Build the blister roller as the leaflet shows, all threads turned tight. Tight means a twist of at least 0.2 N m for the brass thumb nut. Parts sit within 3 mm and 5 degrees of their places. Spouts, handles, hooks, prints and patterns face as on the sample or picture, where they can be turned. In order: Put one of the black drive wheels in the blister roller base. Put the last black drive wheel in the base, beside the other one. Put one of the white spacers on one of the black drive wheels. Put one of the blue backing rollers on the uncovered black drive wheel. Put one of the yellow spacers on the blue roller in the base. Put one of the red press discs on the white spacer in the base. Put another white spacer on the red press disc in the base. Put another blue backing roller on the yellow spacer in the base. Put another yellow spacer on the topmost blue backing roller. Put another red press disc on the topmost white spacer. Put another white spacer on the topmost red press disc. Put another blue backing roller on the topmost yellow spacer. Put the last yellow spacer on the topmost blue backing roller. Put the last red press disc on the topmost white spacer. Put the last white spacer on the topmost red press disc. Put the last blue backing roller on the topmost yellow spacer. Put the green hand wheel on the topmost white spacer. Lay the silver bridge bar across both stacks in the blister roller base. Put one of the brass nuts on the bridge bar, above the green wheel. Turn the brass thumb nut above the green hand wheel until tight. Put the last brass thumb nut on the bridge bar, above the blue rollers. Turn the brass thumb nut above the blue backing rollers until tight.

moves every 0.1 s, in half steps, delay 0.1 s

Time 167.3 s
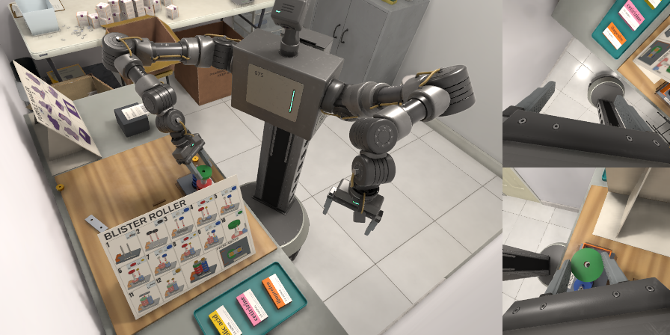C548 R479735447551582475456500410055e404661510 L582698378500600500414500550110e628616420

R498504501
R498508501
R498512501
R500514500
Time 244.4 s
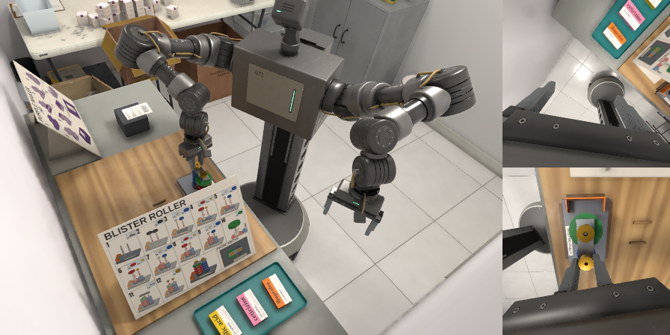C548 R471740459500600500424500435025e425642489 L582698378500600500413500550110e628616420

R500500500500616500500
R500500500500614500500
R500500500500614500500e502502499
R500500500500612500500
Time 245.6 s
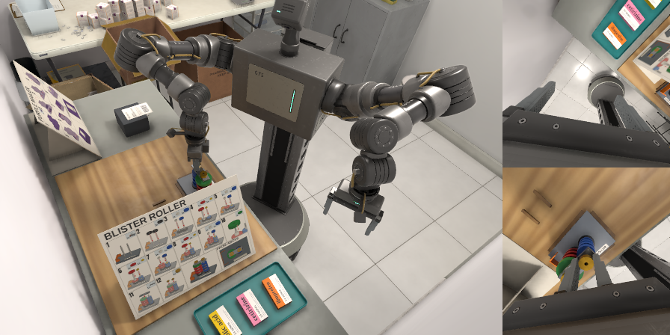C548 R471740458500600500508500600025e424646489 L582698378500600500413500550110e628616420

R500500500500614500500e497504499
R500500500500614500500
R500500500500614500500
R500500500500614500500
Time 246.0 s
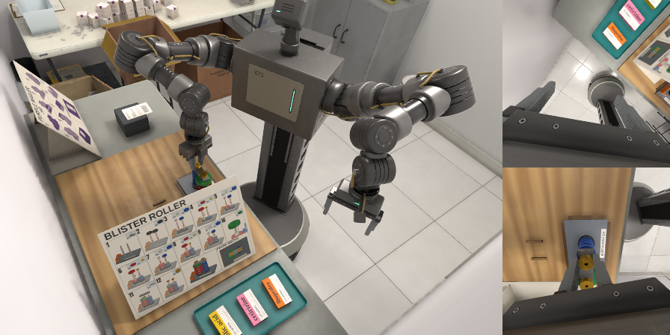C548 R471740458500600500576500565025e423647489 L582698378500600500413500550110e628616420

R500500500500616500500e502502499
R500500500500592500500
R500500500500550500500
hold
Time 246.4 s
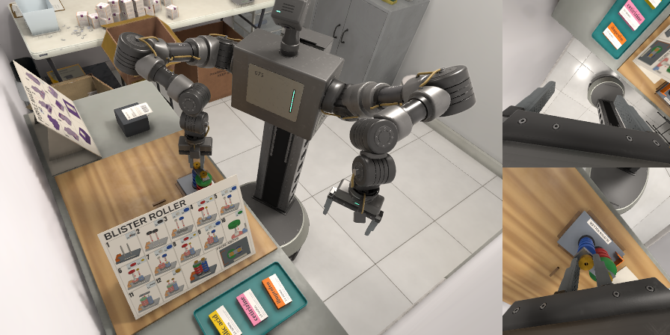C548 R471740458500600500600500496025e423648489 L582698378500600500414500550110e628616420

hold
hold
R500500500500500500510
hold
hold
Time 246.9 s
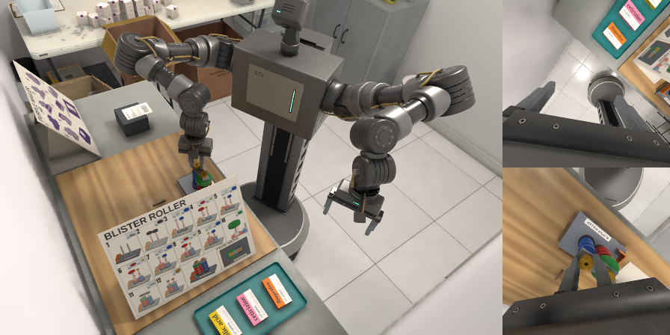C548 R471740458500600500599500490025e423649489 L582698378500600500413500550110e628616420

hold
R500500500500476500500
R500500500500434500500
R500500500500400500500
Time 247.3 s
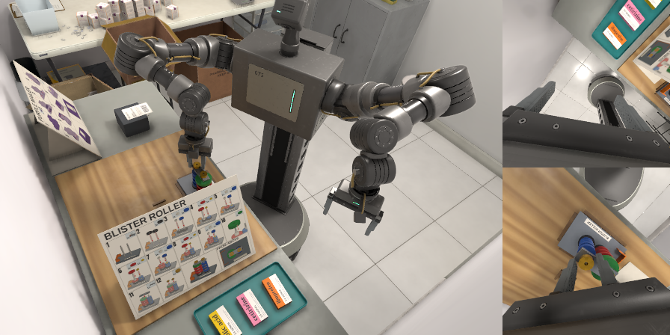C548 R471740458500600500600500491035e423649489 L582698378500600500413500550110e628616420

R501500502500388500500e503492501
R501500502500386500500
R500498500500386500500
R500500500500386500500e503492501
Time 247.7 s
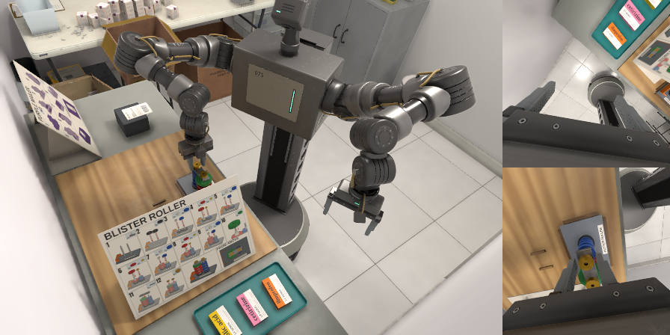C548 R471740458500600500584500554035e423648489 L582698378500600500414500550110e628616420

R498500501500386500500
R498500501500386500500
R500500500500386500500
R500500500500386500500e504492499
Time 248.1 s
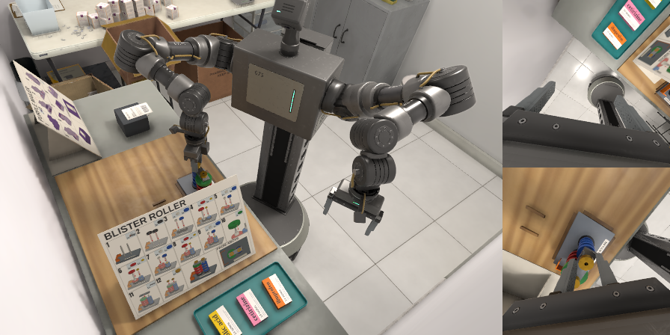C548 R471740458500600500522500598035e423647489 L582698378500600500413500550110e628616420

R500500500500384500500
R500498500500386500500
R500498500499386498500e504490502
R500500500499388498500
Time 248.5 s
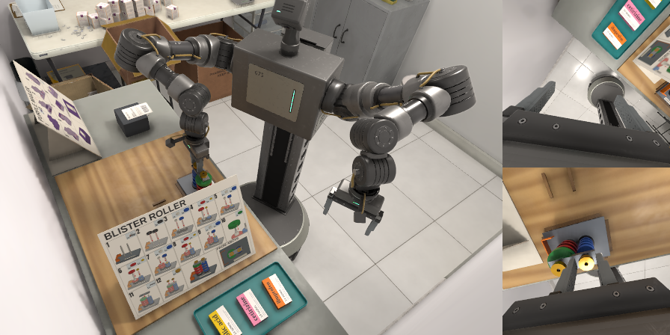C548 R471740458500600501438499578035e424645489 L582698378500600500413500550110e628616420

R500500500500386500500
R501500502500386500500
R500500500500386500500e504490502
R500500500500386500500
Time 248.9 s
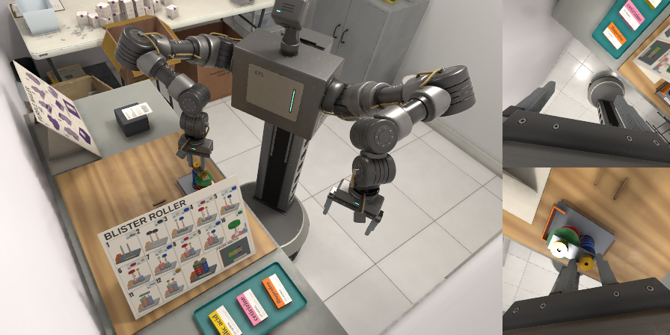C548 R471740458500600501402500521035e425644489 L582698378500600500413500550110e628616420

R500500500500384500500
R500498500499410498500
R498500501499452498500
R498500501500486500500
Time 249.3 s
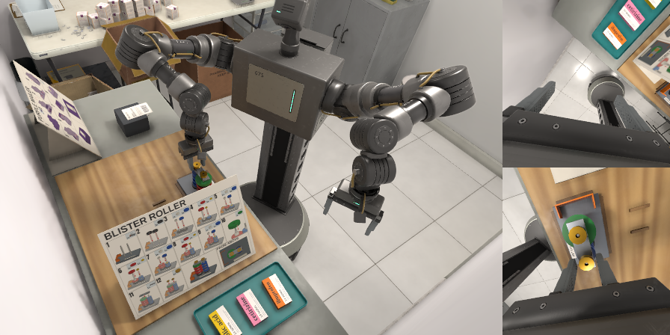C548 R471740458500600501415500447035e425643489 L582698378500600500414500550110e628616420

hold
R500500500500500500464
hold
hold
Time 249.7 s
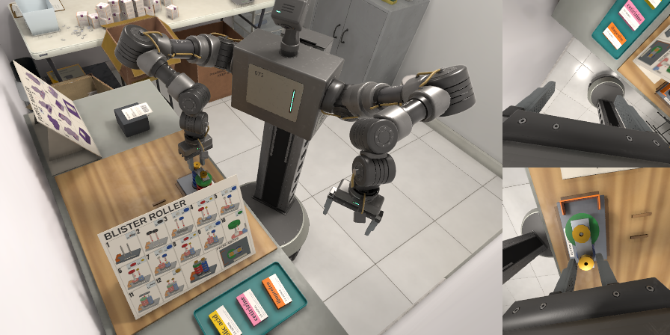C548 R471740459500600500423500437035e425643489 L582698378500600500414500550110e628616420

hold
R500500500
hold
R500500500500524500500
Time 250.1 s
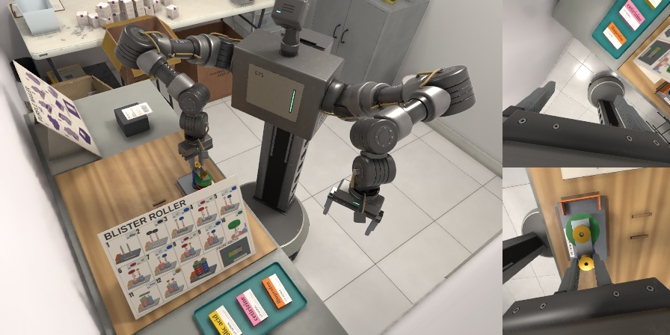C548 R471740458500600500423500436025e425643489 L582698378500600500413500550110e628616420

R500500500500566500500e502498499
R500500500500598500500
R500500500500612500500
R500500500500614500500
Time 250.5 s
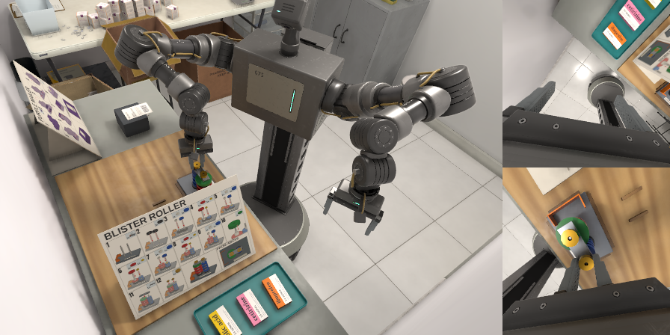C548 R471740458500600500405500469025e425643489 L582698378500600500413500550110e628616420

R500500500500614500500e500502500
R500500500501614502500
R500500500501616502500
R500500500500614500500
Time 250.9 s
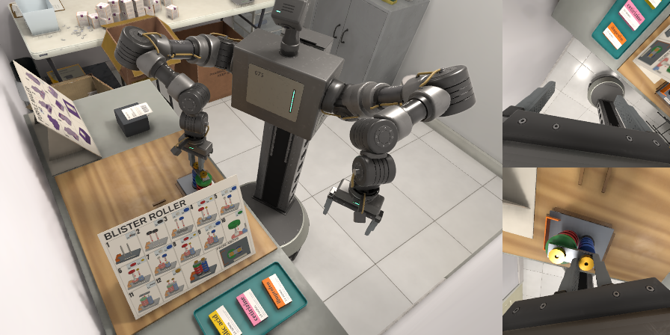C548 R471740458500600500416500554025e425644489 L582698378500600500414500550110e628616420

R500500500500616500500
R500500500500614500500e499504498
R500500500500614500500
R500500500500614500500
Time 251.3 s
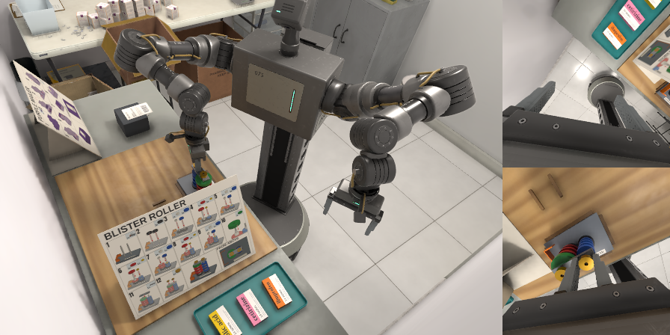C548 R471740458500600500479500598025e424646489 L582698378500600500414500550110e628616420

R500500500500614500500
R500500500500614500500e500504500
R500500500500614500500
R500500500500592500500
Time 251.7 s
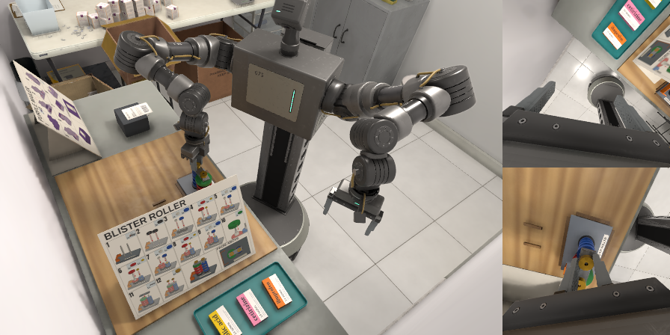C548 R471740459500600500554500584025e423647489 L582698378500600500414500550110e628616420

R502500499500548500500
hold
hold
hold
R500500500500526500500
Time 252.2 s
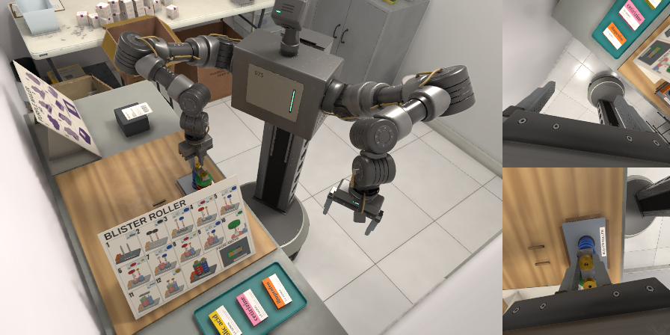C548 R471740459500600500577500563024e423648489 L582698378500600500413500550110e628616420

R500500500500546500500
R500500500500540500500
hold
hold
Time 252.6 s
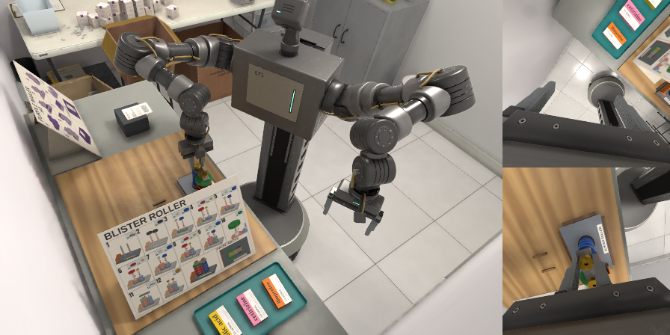C548 R471740458500600500587500549024e423649488 L582698378500600500413500550110e628616420

hold
R500500500500504500511
hold
hold
hold
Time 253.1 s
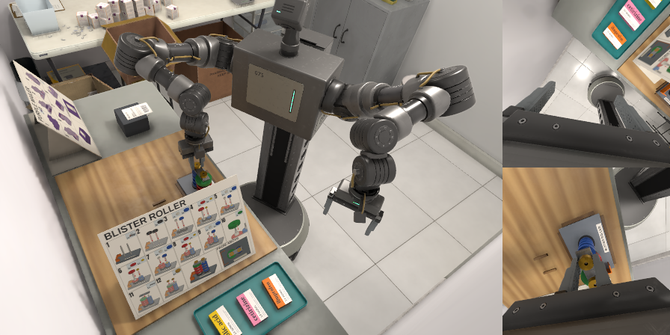C548 R471740458500600500589500545026e423649488 L582698378500600500413500550110e628616420

hold
hold
R500494500
R500484500e502482506
R500462500500500500540e502468513
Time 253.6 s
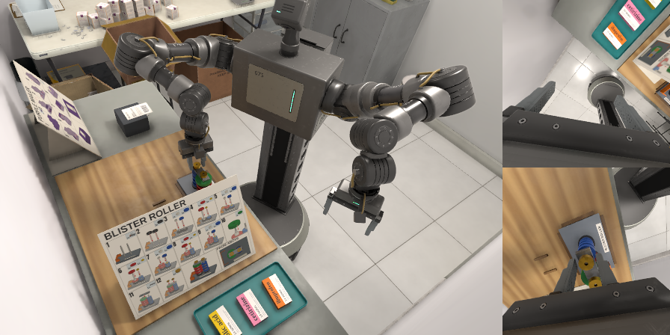C548 R471740458500600500590500544035e423649489 L582698378500600500414500550110e628616420

R501438502500498500540e501452523
R501422502500498500540e509436530
R501416502500500500540e518420536
R500428500500502500540e518430534
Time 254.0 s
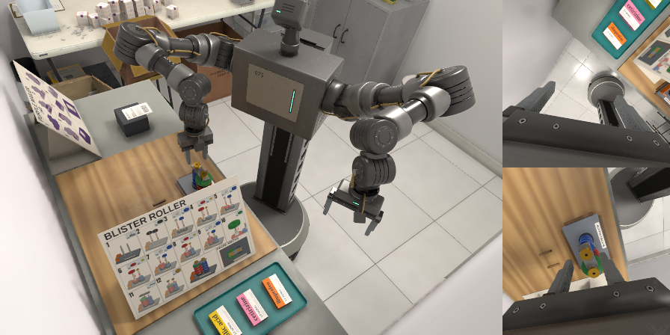C548 R471732458500600500589500545049e424640492 L582698378500600500414500550110e628616420

R500450500500500500539
R500472500
hold
hold
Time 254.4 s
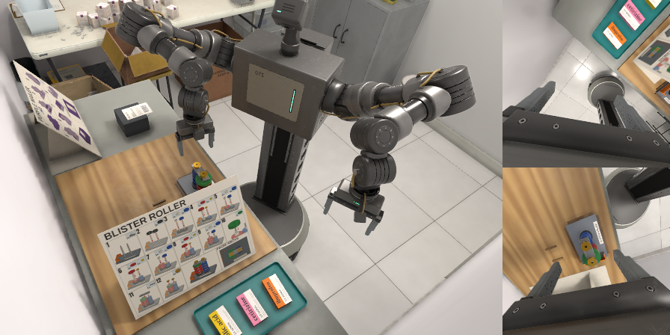C548 R471719459500600500590500545096e426630498 L582698378500600500413500550110e628616420

R500500500
hold
hold
hold
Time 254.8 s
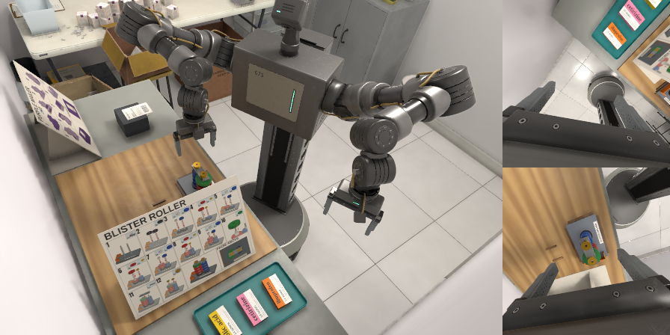C548 R471718458500600500589500545110e426629498 L582698378500600500413500550110e628616420

hold
R498500501
hold
hold
